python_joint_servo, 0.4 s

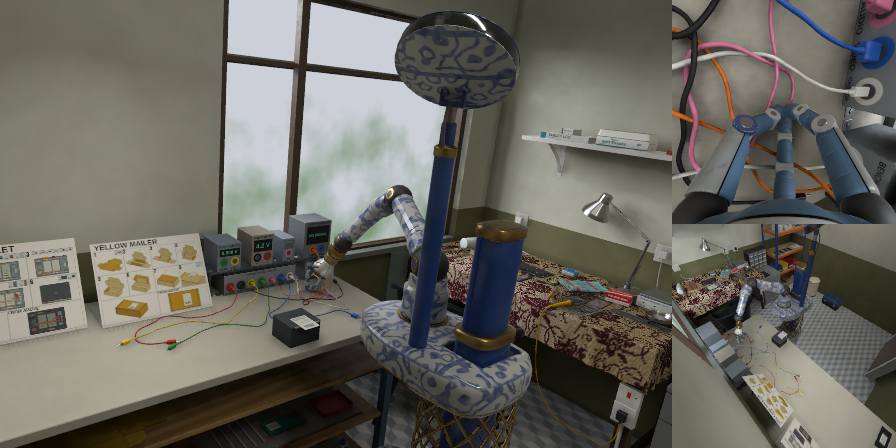R joints 27 61 26 87 0 17 8, 670 -8 18, 39 29 -88, 86 -46 23, 0, tips 0 -6 149, 7 4 149, -5 4 149. Torso joints 528. Base. Camera -876 1141 818, 75 -61 -26, -61 -79 9
arm.servo_j([0.467, 1.059, 0.460, 1.527, 0.004, 0.288, 0.142])
arm.gripper.move(0.000)
arm.move_thumb(0.000, -0.006, 0.149)
arm.move_index(0.007, 0.004, 0.149)
arm.move_middle(-0.005, 0.004, 0.149)
torso.move(0.528)
base.move(0.000, 0.000, 0.000)

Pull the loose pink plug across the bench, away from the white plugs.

arm.servo_j([0.422, 1.077, 0.427, 1.482, 0.041, 0.250, 0.208])
arm.gripper.move(0.046)
arm.move_thumb(0.000, 0.024, 0.127)
arm.move_index(-0.029, -0.017, 0.116)
arm.move_middle(0.031, -0.018, 0.115)
